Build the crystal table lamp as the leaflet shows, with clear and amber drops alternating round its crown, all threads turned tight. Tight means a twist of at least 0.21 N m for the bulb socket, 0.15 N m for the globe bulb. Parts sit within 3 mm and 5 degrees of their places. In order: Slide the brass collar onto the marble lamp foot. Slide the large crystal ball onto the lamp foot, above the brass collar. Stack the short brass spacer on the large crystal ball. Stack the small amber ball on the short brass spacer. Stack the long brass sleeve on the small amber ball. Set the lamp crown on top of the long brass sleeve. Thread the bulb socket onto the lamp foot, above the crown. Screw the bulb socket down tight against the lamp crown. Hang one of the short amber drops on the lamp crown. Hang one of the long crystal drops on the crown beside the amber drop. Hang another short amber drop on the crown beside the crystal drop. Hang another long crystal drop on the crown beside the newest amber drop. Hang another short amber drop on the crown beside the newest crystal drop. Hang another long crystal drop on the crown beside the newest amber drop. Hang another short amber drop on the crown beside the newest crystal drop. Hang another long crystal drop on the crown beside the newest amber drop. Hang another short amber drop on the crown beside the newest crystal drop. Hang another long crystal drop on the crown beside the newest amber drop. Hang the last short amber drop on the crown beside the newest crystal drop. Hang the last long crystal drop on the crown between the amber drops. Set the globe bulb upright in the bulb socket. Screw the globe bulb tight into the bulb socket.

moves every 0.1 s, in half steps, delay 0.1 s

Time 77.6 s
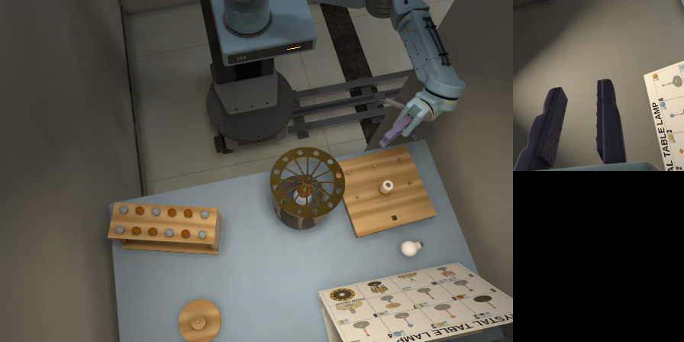C569 R569703342425505435503600505028e584704453

R522572502538498478500
R525582503545496473500
R530588505550494469500
R532590504550492469500
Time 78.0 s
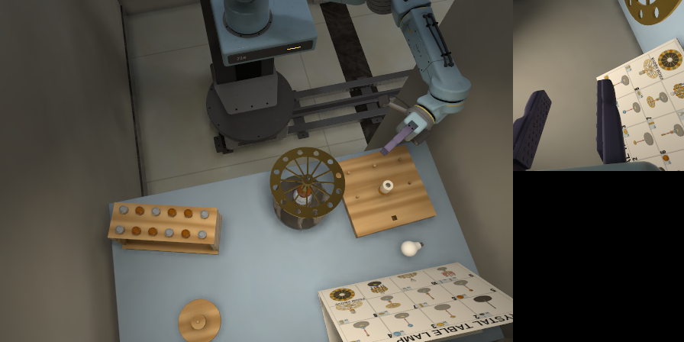C569 R574719343430538440519592535043e580696448

R533588506549490467500
R534588508548488465500
R534588508548486465500
R534588508546486466500e469496450
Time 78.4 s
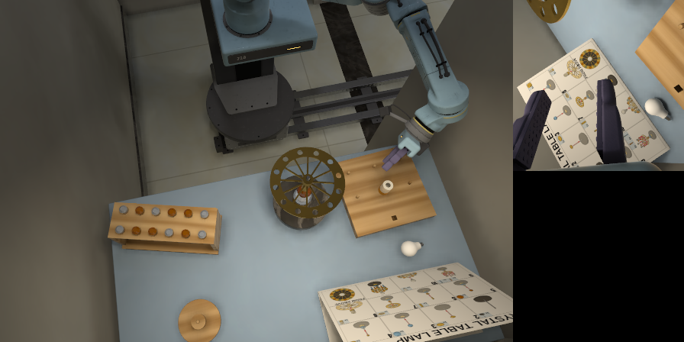C569 R582739344448573455535566567043e573691439

R534588508545484462500e469504446
R534590508542482461500
R534584508540482462500
R532578509537484463500
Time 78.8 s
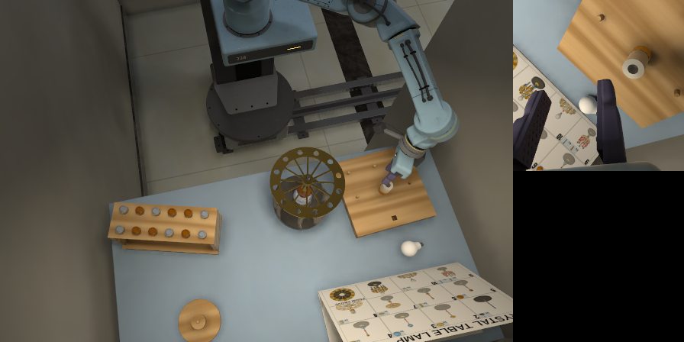C569 R590758346476595479538530588043e566693427

R528566506530486468500
R521548504522490476500
R512536504517494482500
R505520502509496490500
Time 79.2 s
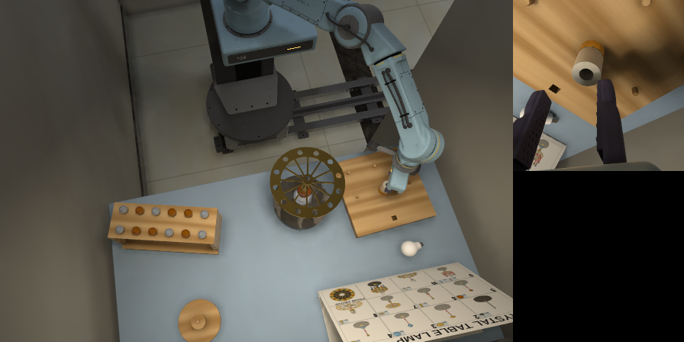C569 R595771348497600498533503595043e560699417

hold
hold
hold
hold
R500518500
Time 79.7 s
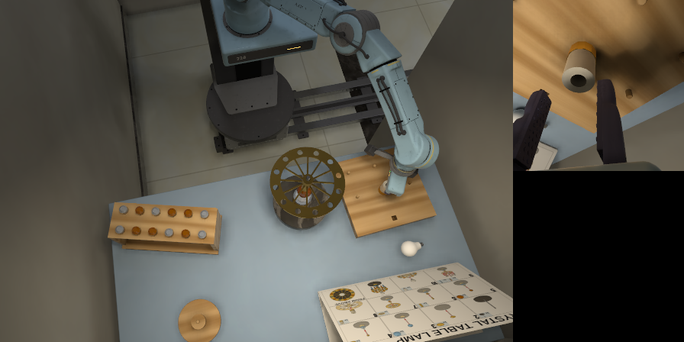C569 R596772348500600500531500595043e559699417

R503534501
R503540501
R502536499
R500534500
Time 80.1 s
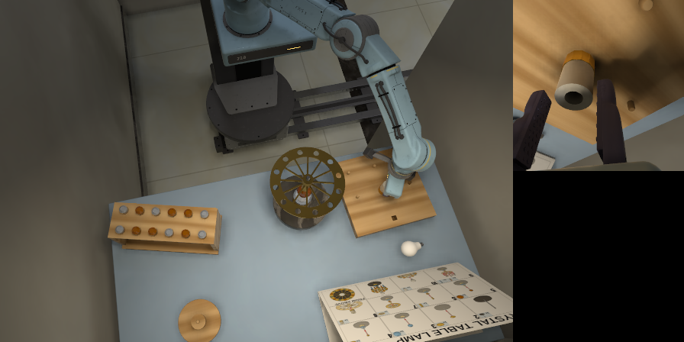C569 R596780348500600500531500595043e559704416

R500528500
R498516496
R497506493
hold
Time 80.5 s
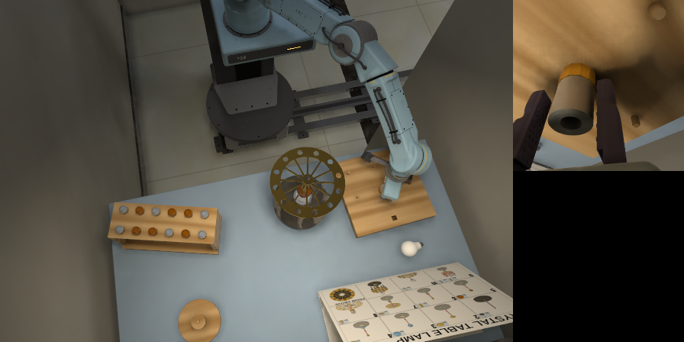C569 R596784347500600500531500595043e559707415

R499498498
R502498499500500500460
R502500499500500500460
R500500500500500500460
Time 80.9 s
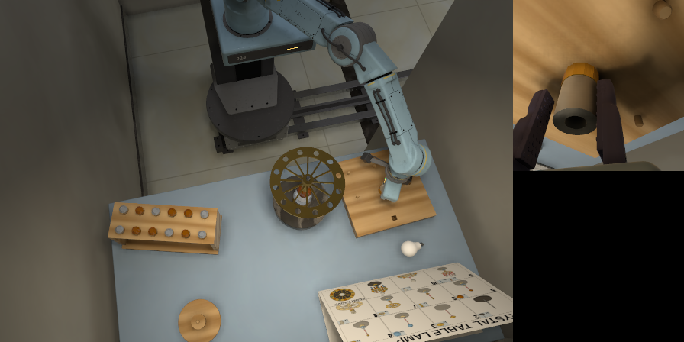C569 R596784347500600500531500595029e559707415

hold
hold
hold
hold
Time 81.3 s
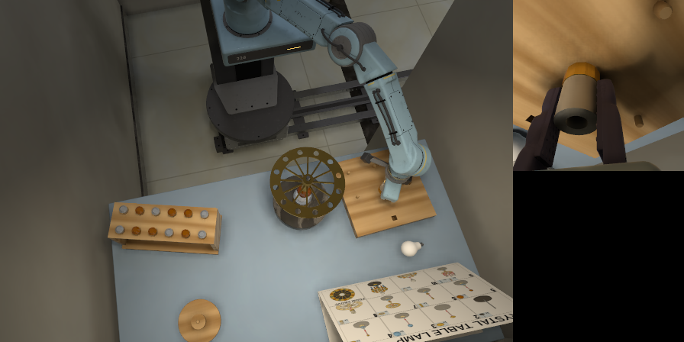C569 R596784347500600500532500595028e559707415

hold
R500484500
R500466500500494500500
R493450499500472500500
R484442498500450500500
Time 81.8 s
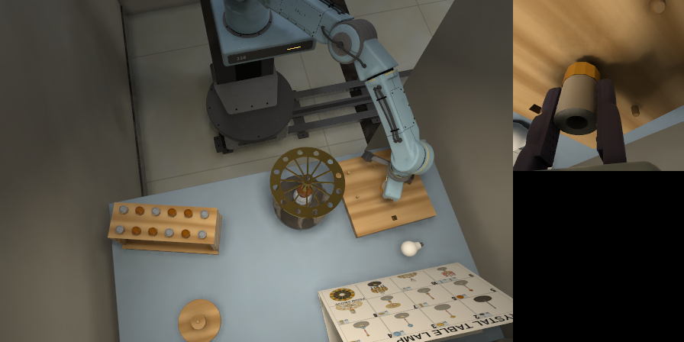C569 R595777347500600500522500597028e558702415

R466432497500430500500
R448424495500416500500e473420503
R436424492502410499500
R432424492502406499500
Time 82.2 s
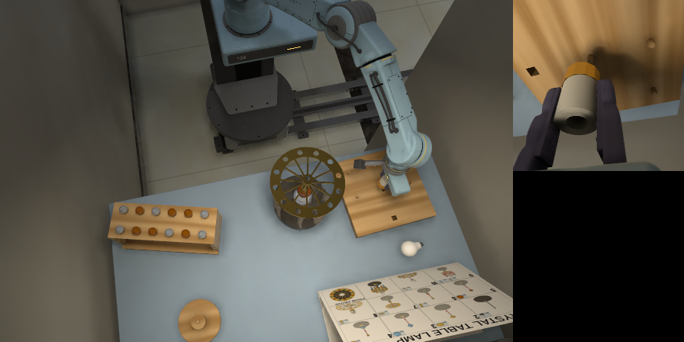C569 R585761346500600500462500593028e552686415

R429428490500406500500
R429428490500406500500
R426430488502410499500
R423430486502418499500
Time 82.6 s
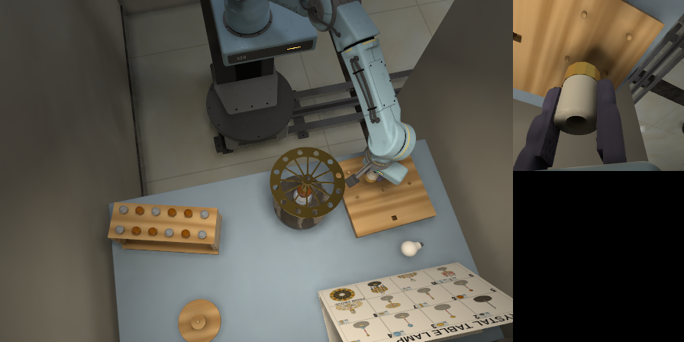C569 R569746343500600500411500546028e538670414

R420432485502444499500e428452493
R418436484500476500500e420458490
R413444482e420466490
R406450483e421470492
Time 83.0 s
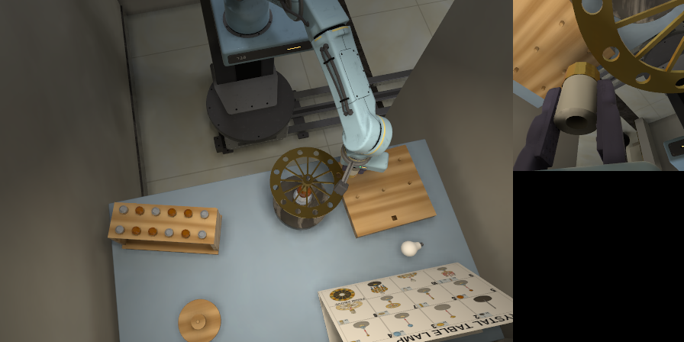C569 R551732340500600500402500521028e521660413

R406464483e425478492
R406478483e429484490
R421492487e440492490
R440500490e451498492
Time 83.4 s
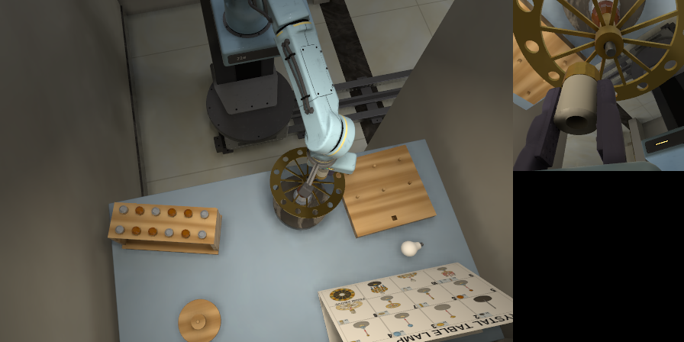C569 R531726336500600500402500522028e505656411

R467502494e471500493
R488500498
R498500501
hold
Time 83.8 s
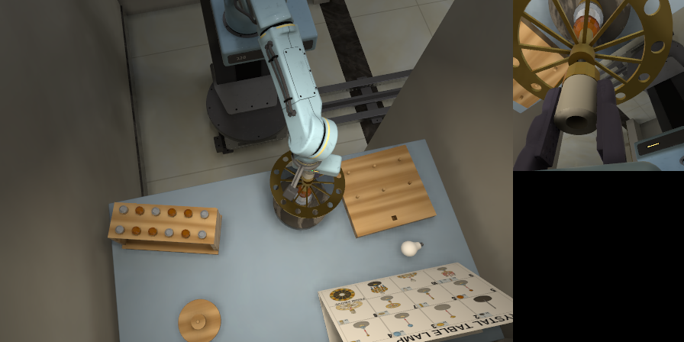C569 R527726336500600500402500522028e501656410

hold
hold
R504504500
R509508501502500499500
R506512500
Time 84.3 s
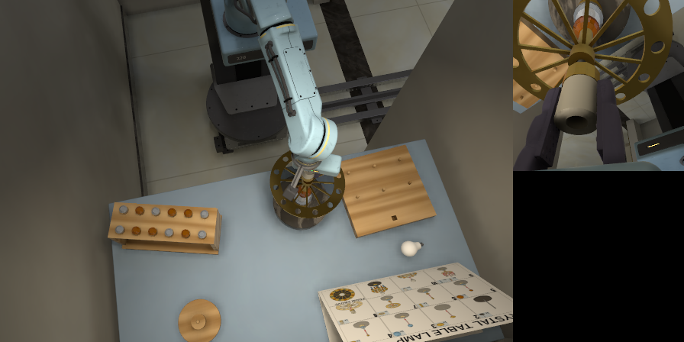C569 R527727336500600500402500522028e502657410

R502512499
R500512500
R500512500
R500512500
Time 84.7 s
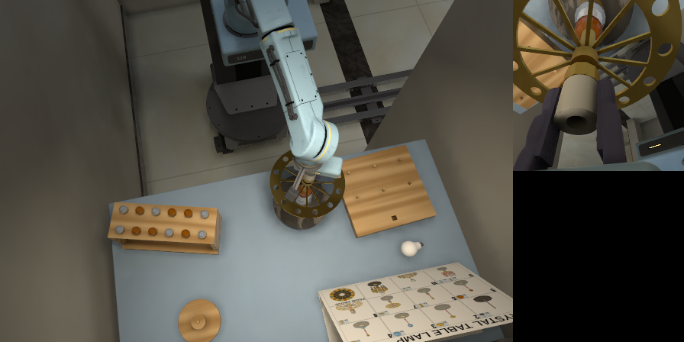C569 R528730336500600501402500522028e502658409

R500514500
R500508500
hold
hold
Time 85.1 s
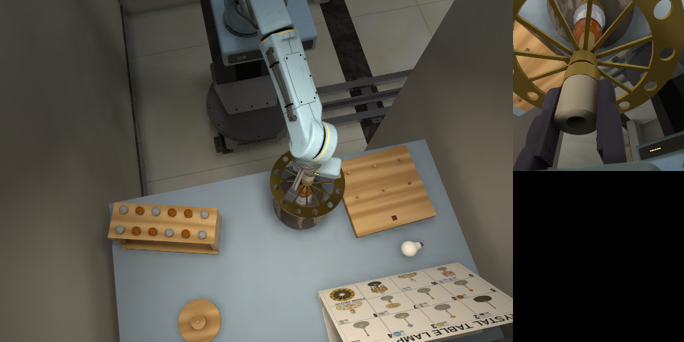C569 R528731336500600500402500522028e502658409

R503504501500526500500
R504504505500554500500
R506504508501580502500
R508504510501596502500
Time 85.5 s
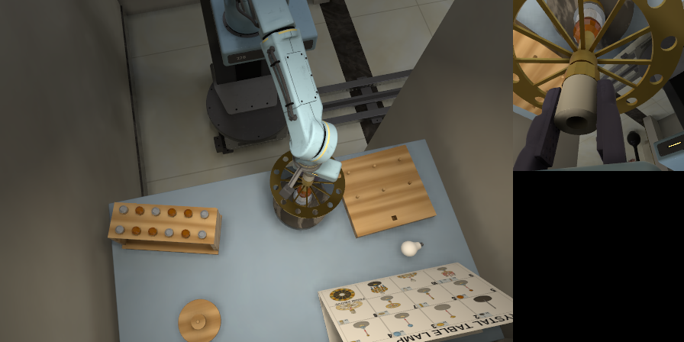C569 R528731337501600500412500547028e504657411

R512504508501604502500
R513504505501606502500
R514504503501606502500
R515504500501608502500
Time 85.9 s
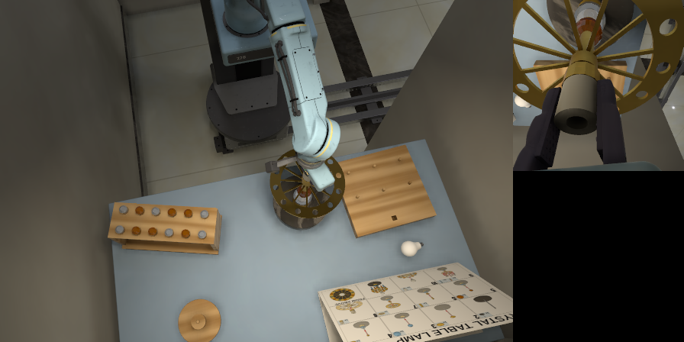C569 R530731339501600500470500595028e510655413

R514504498502610504500
R516504496502610504500e545514505
R514502492502612504500e546518502
R513502490502614504500e543520499
